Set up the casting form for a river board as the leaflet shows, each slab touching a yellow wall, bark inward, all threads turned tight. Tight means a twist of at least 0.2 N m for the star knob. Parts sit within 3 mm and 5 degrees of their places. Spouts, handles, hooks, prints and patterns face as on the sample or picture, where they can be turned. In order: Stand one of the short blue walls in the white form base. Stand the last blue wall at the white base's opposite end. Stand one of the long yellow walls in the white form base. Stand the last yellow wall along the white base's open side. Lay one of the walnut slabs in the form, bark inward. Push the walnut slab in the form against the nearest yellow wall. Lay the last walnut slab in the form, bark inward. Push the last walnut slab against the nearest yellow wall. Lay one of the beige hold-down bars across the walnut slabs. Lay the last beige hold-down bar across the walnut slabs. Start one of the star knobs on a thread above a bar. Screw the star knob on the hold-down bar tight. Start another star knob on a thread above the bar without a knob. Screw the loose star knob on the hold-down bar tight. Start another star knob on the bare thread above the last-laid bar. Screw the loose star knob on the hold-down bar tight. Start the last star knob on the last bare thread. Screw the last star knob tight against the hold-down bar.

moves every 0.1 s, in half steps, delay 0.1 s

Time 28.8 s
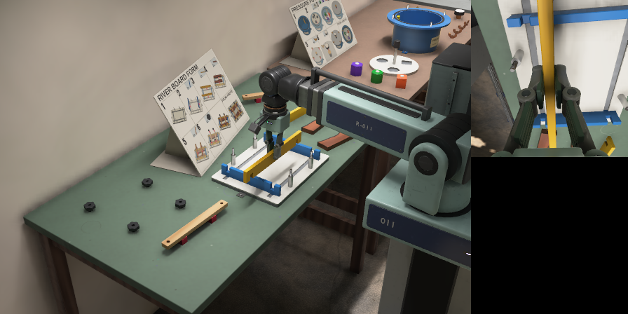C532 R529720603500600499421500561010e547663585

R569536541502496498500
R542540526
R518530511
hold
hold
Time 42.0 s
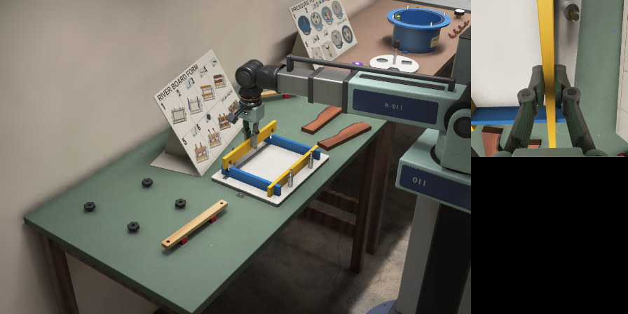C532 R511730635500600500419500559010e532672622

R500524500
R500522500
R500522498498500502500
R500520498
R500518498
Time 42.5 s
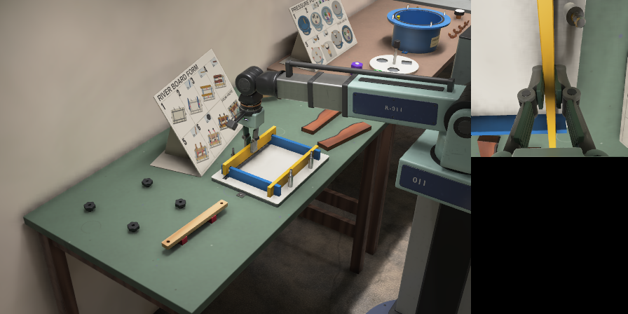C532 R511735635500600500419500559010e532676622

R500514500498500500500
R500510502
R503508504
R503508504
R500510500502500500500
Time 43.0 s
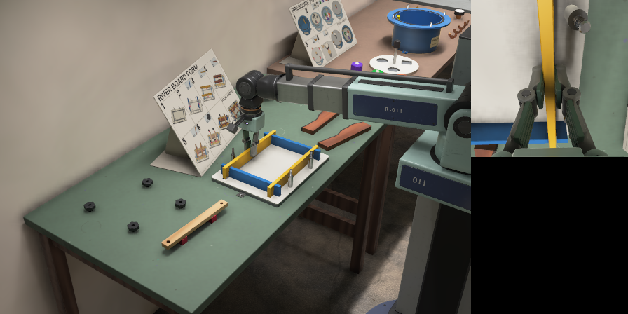C532 R511739635499600499419500559010e532679623

R500510500
R500506500
R500502500500500500500
hold
hold
hold
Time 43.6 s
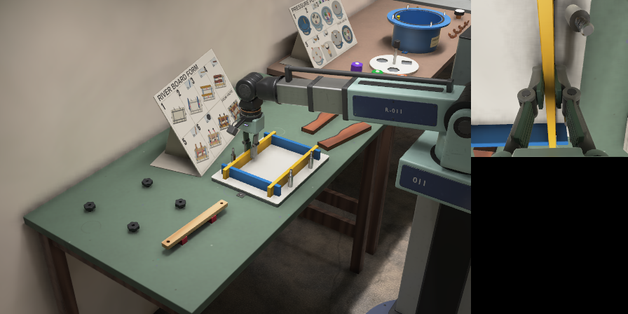C532 R511740635500600500419500559010e532680622

R500504500500500500513
hold
hold
hold
hold
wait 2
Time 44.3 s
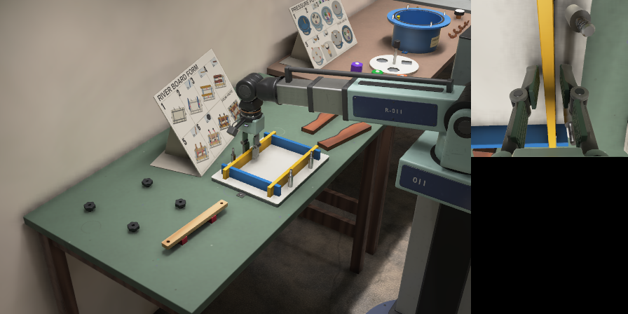C532 R511740635500600500419500559024e532680622

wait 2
R500476500
R502450502
R511416506500502500500
R525398511500506500540
R552404524500508500540
R580422535500510500540
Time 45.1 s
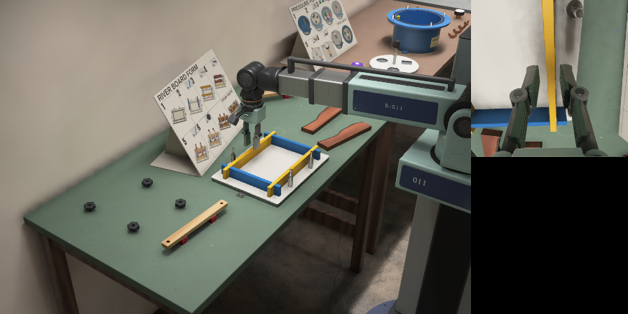C532 R512729636500600500420500560024e533671622

R605454546500510500535
R616480552500510500500
R621504555500510498500
R623516557500510498500
R623524555500510498500
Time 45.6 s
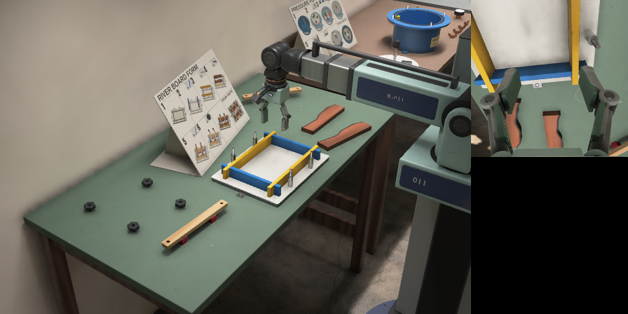C532 R532719645500600500424500565068e552662629

R623526555500510500500
R621528555502510500500
R621528555502510500500
R621528555502510500500
R621528555500510498500
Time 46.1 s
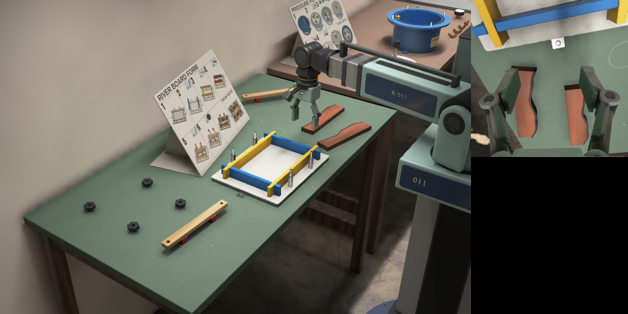C532 R558724657499600500429500571068e574667638

R623528555500510498500
R621530553500510498500
R614534551502508500500
R605536546502508500500
R583536537502506498500
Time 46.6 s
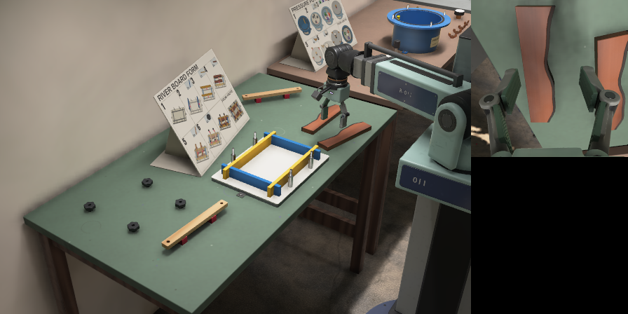C532 R583731668499600499434500575068e595672646

R558534527500506498500
R531522514
R514512507
hold
hold
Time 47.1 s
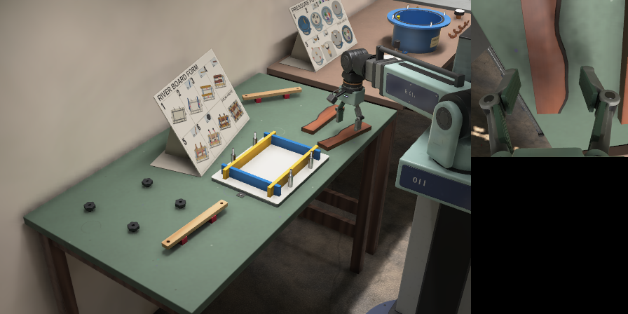C532 R595737673500600499437500578068e604677651

hold
R500518500
R500536498
R498546498
R498542498
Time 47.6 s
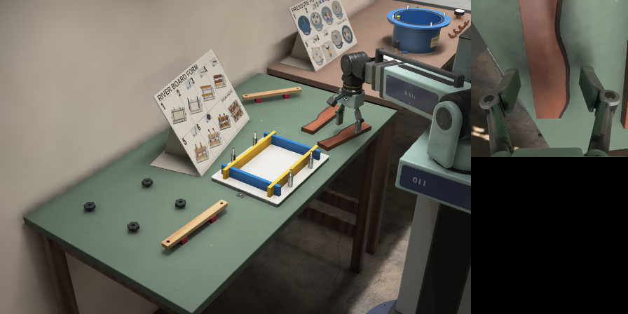C532 R595740673500600499437501578068e604679651

R500530500
hold
hold
R500500500500500500460
R500500500500500500460
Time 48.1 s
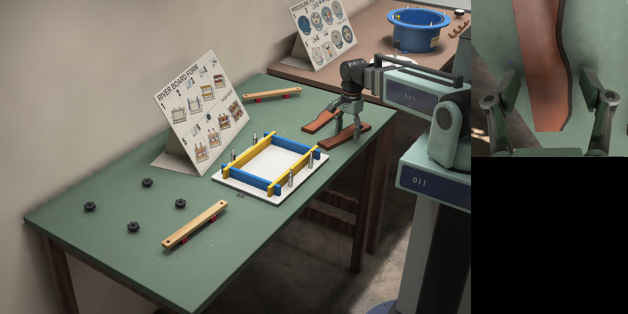C532 R595745673500600499437500578068e604683651

R500500500500500500460
R500500500500500500460
R500500500500500500490
R500500500500500500490
R500500500500500500490
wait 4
R498478500
R495452497500498500500
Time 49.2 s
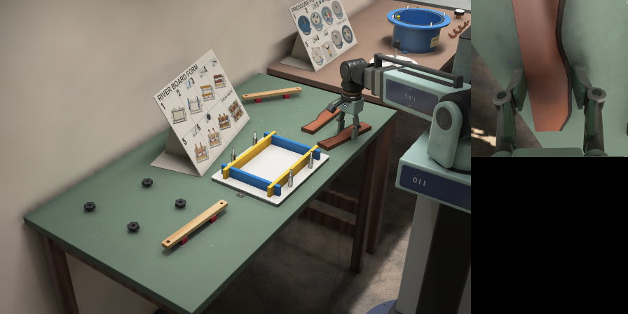C532 R595745673500600499437501578050e604683651

R485422487500494500500
R473404475500492500500
R451404457500490500500
R433416442500490500500
R416440427500490500500
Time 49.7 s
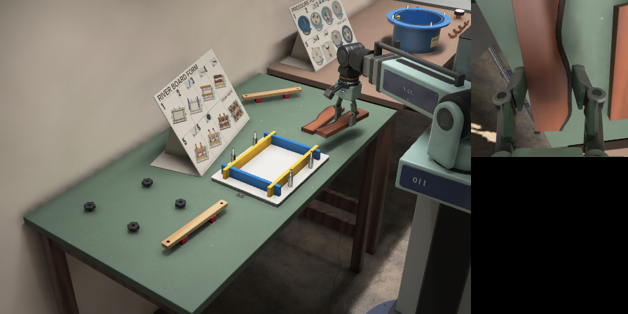C532 R589728669500600500433500575050e601671648

R408460418500490500500
R403476413498488502500
R401486414498488502500
R399494412498488502500
R399498412498490500500
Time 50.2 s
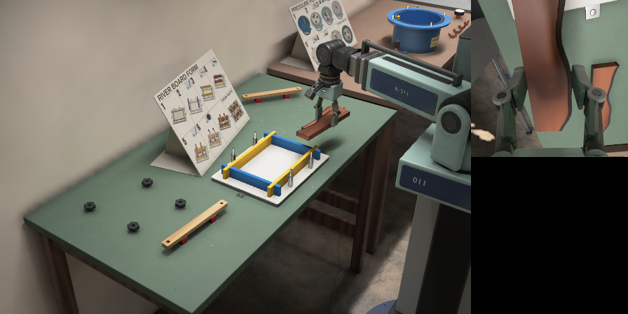C532 R570721652500600500428500569050e587664633

R399500412498490500500
R399500412498490500500
R399504414498488500500
R401510414498488500500
R407522421498490502500
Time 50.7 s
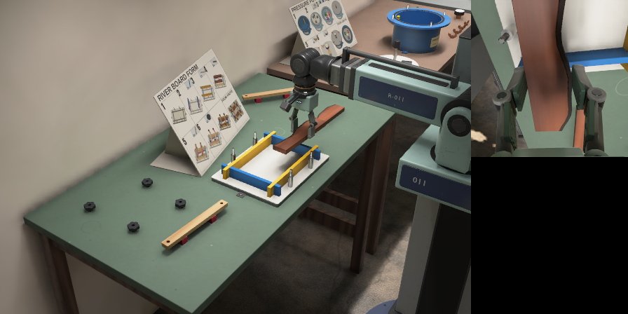C532 R549721633501600499423501563050e570664619

R419534429500490502500
R441542449
R465544468500494500500
R485532487
hold
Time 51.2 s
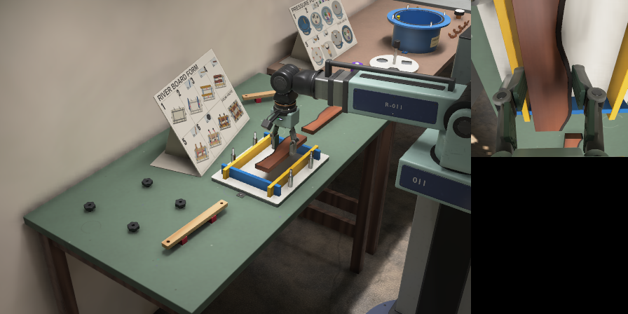C532 R536729621501600500419501559050e557669609

hold
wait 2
R500506500
R500514500500500502500
R500518500
R500518500
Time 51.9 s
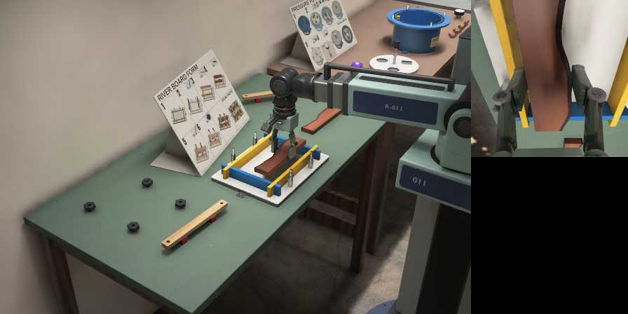C532 R535731621500600500419501558050e556672608

R500516500
R500516500
R500522500
R500526500
R500528502
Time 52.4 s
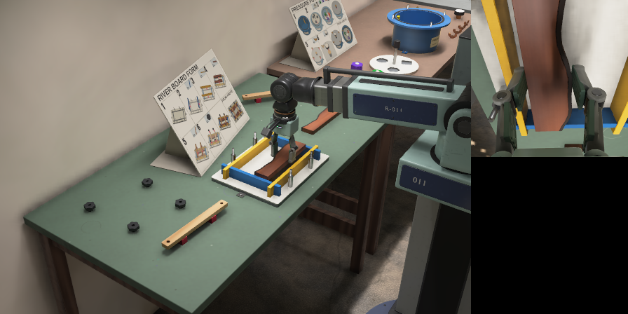C532 R535735621500600500419500558050e557675608

R500526500
R500524500
R500522500
R500516500
hold
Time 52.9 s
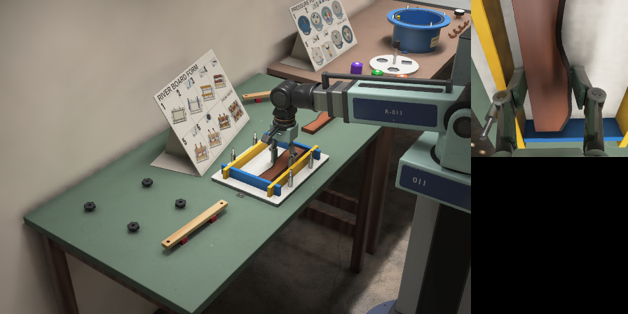C532 R535741621500600500419500558050e556680608

hold
hold
R500502500500500500510
R500502500500500500506
hold
hold
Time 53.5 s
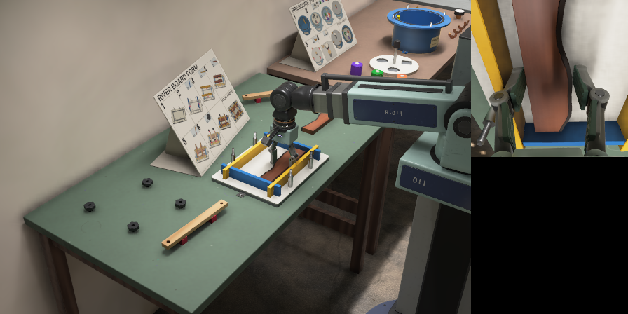C532 R535742621500600500419500558060e556681609

hold
hold
hold
hold
R500488500
R500478500
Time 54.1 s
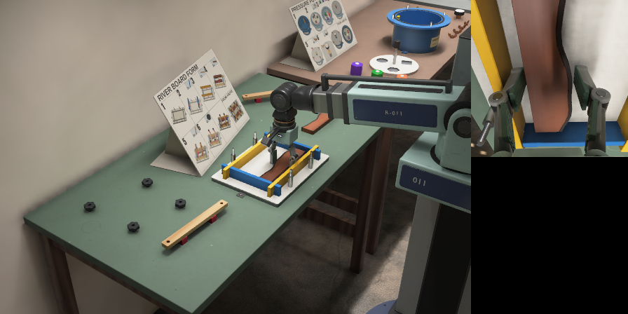C532 R535742621500600500419500558056e556681608

R500470500
R496470501500500500460
R479478506500500500460
R459486510500500500460
R444498513500500500460
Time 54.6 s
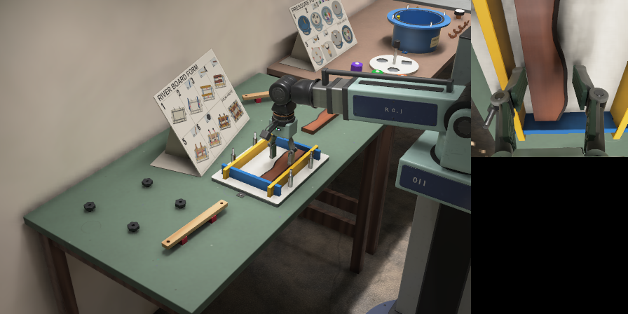C532 R534736622500600500419500558045e556676609

R440502514500500500466
R455504511
hold
hold
hold
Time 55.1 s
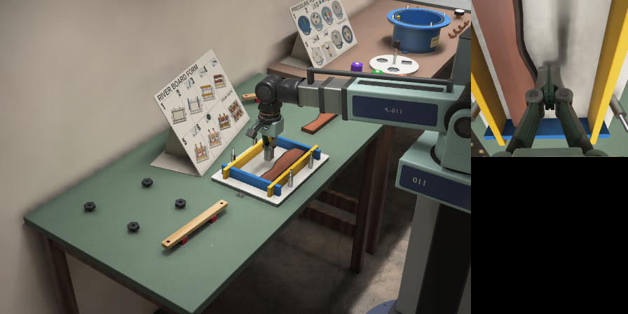C532 R525736624500600500419500558000e546677611

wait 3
R500510500
R500518500
R500524500
R500524500
R505516495
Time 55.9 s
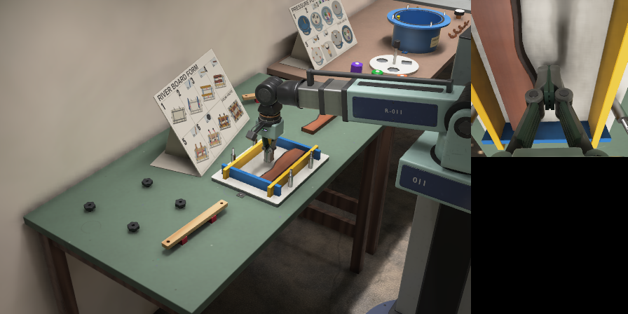C532 R525739624500600500419500558000e546679612

R511508492
R516502487
R518502486
R518500486
R516500487
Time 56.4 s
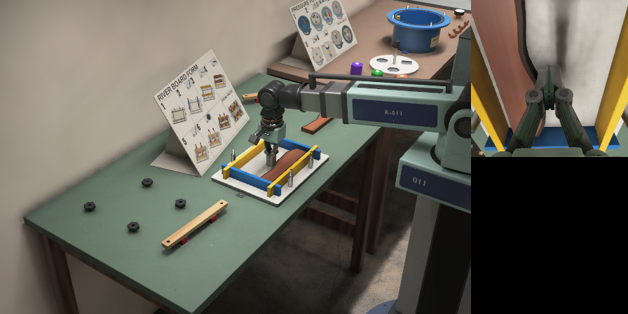C532 R527741622500600500419500558000e548680610

R512500489
R511500492
hold
R504500497
hold
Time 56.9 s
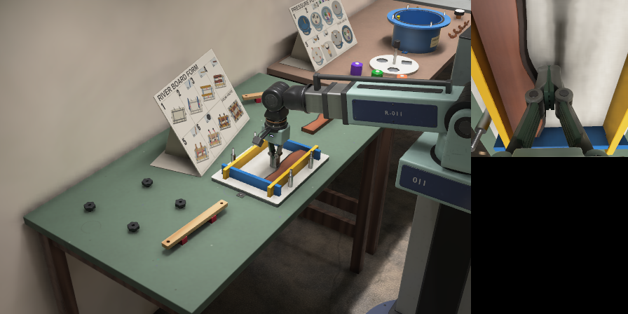C532 R529741620500600500419500558000e551680608

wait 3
R500500498
hold
hold
R496498503
R493492507
R496472513
R504452520500502500500
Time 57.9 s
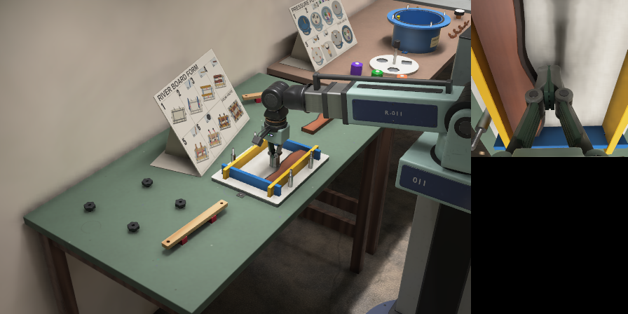C532 R529740621500600500419500558000e550680608

R525444546
R545450575500502500540
R563468602500502500540
R572482614500502500540
R575494620500502500540
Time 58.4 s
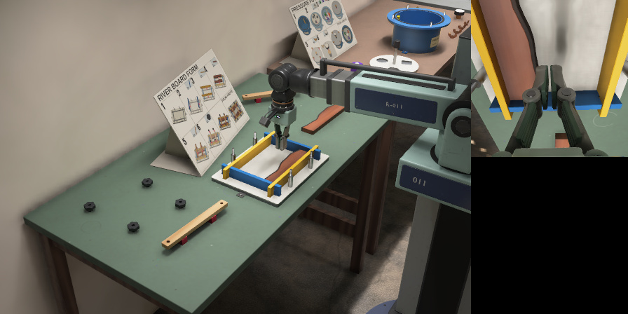C532 R536731634500600499420500559011e555672617

R577500621502502500540
R577504621502502498525
R577506621
R575506622
R575506620
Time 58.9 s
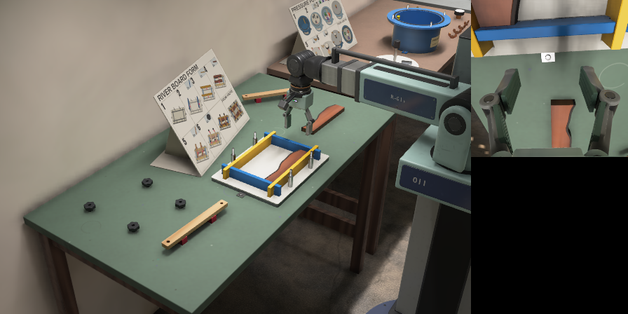C532 R552731659500600499420500560068e567672638

R575504620
R575506620502502500500
R577506621
R575508620
R572512616500502500500
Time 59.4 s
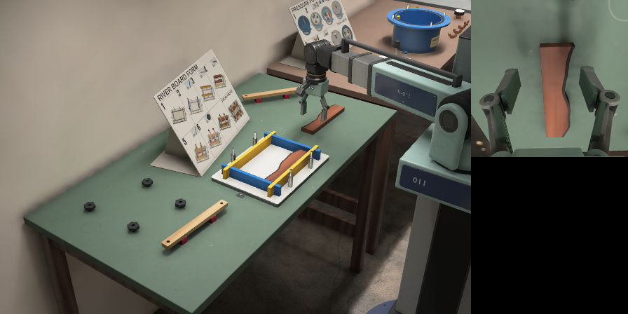C532 R567732684500600500421500561068e579673660

R566516607
R554522585
R539524562
R523518534
hold
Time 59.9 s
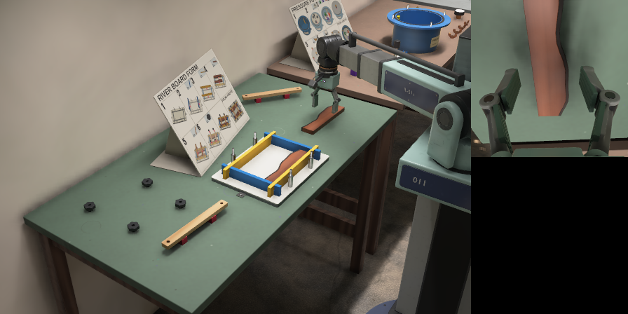C532 R579736703499600499421500562068e589676680

hold
hold
hold
R498520500
R498538500
R498548500
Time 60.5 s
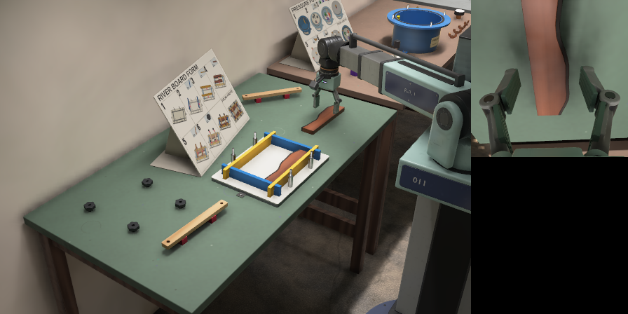C532 R580738704500600500421500562068e590678681

R500544500
R500530500
hold
hold
R500500500500500500460
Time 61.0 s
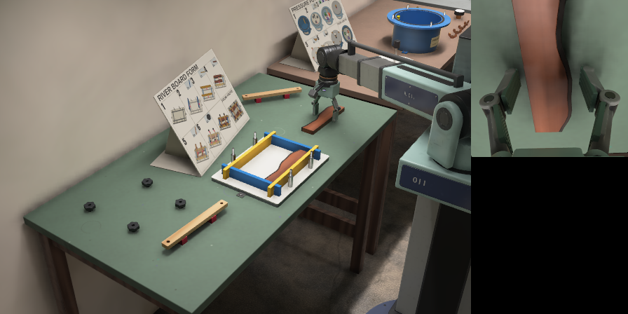C532 R580745704500600500421500562068e589684682

R500500500500500500460
R500500500500500500460
R500500500500500500460
R500500500500500500490
R500500500500500500490
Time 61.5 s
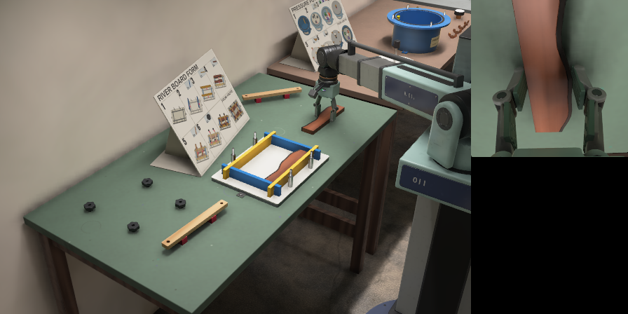C532 R580745704500600500421500562050e589684682

R500500500500500500490
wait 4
R500484498500494500500
R497470496500486500500
R491456487500474500500
R484454479500462500500
R475458468500454500500
R470464463500450500500
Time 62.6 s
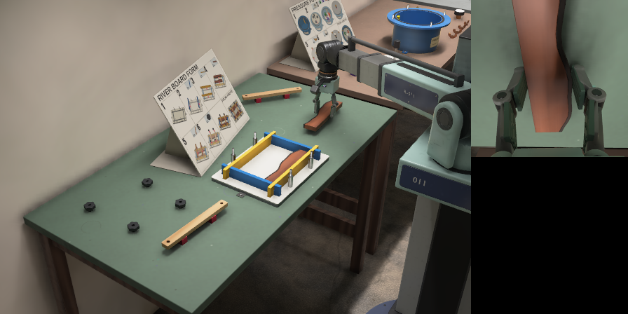C532 R579739702500600500414500551050e588679680

R467468458500450500500
R467474456500450500500
R466478454500450500500
R464480454500450500500
R462480452500450500500
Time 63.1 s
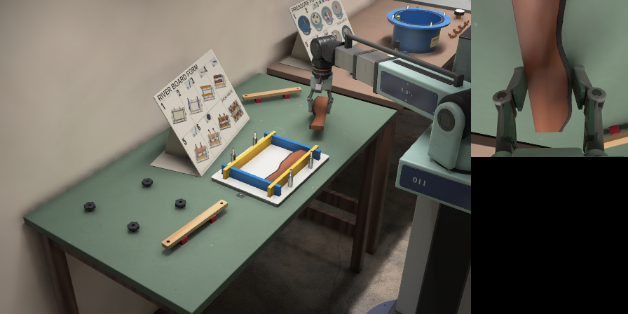C532 R572733694500600500402500518050e583674672

R462482452500448500500
R464484452500448500500
R464486452498450500500
R464486452498450500500
R462488452498450500500
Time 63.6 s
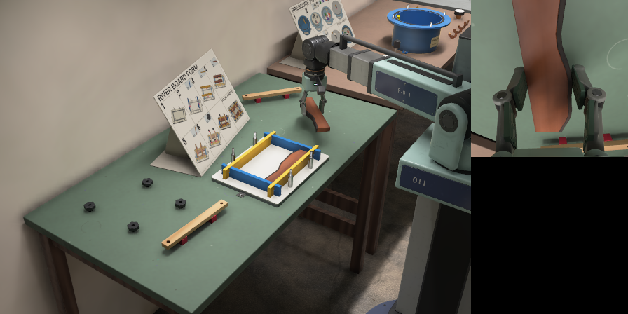C532 R564729684501600500402501481050e577671663

R462488452500450500500
R462488452500450500500
R462486452500450500500
R464486450500450500500
R464486450500450500500
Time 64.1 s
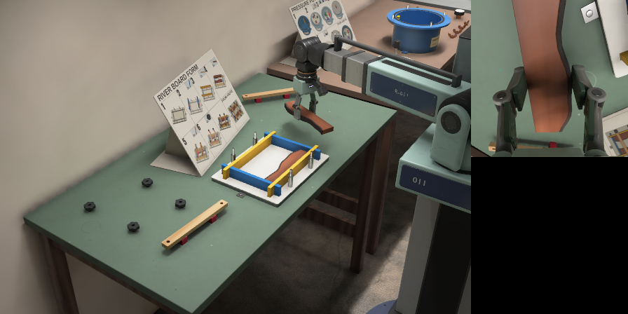C532 R557727674501600500415501447050e571669654

R464488450498450500500
R462488452498450500500
R462488452498450500500
R462488452500450500500
R462488452500450502500
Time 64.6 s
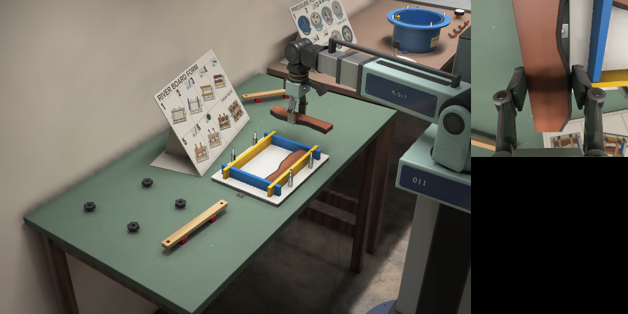C532 R549724664501600500440500420050e565667645

R464488452500448500500
R464486452500448500500
R464486452500450500500
R462486452500450500500
R462488452498450500500
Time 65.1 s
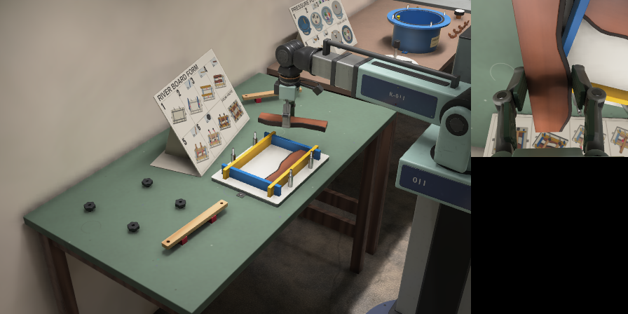C532 R541722654501600501473501404050e559664636

R462488452498450500500
R462490451498450500500
R462490451500450500500
R462492451500450500500
R464494452500450500500
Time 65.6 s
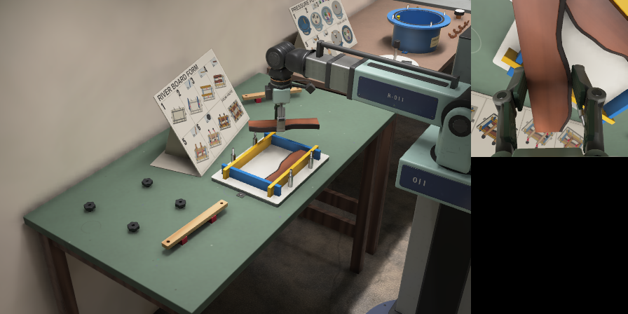C532 R533719644501600500509500400050e552663628

R464498452500450502500
R462500451500448502500
R462506451500448500500
R462512452500450500500
R465520456500450500500
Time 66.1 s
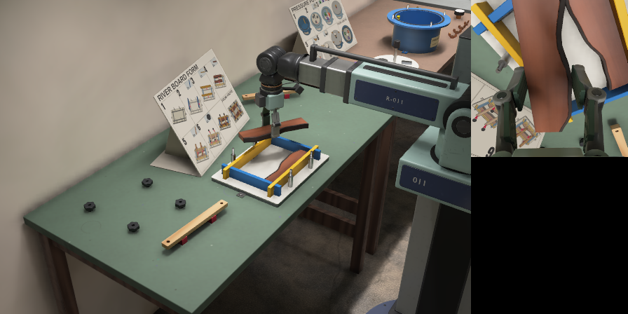C532 R525719633500600501545501411050e546662619

R469528459498450500500
R475538468498452500500
R483544477500454500500
R489542486500464500500
R495536493500474500500
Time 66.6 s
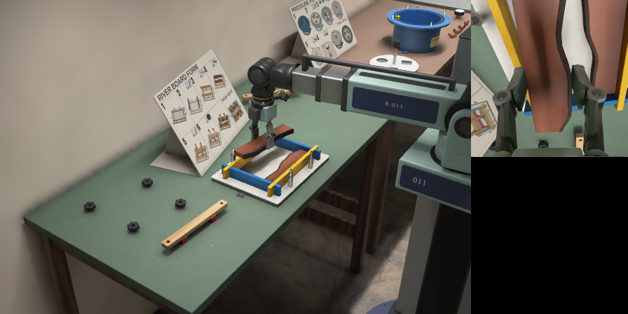C532 R519725626500600500573500432050e541668613

R497522496500486500500
hold
hold
hold
R500506502500498500500
R502514502
